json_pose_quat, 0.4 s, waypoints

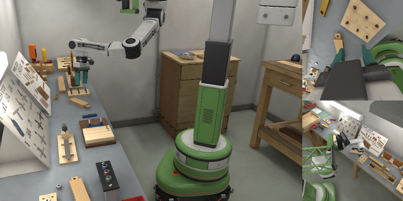R 657 368 103, -2 16 -99, -8 -98 -16, 54. Base. Camera -277 1631 622, 33 -87 -38, -93 -37 4
{"arm": {"position": [0.657, 0.368, 0.103], "rotation": [0.081, -0.996, 0.041, 0.015], "gripper": 0.054}, "base": [0.000, 0.000, 0.000]}

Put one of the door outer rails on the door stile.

{"arm": {"position": [0.599, 0.465, 0.077], "rotation": [0.024, -0.977, 0.135, 0.166]}}
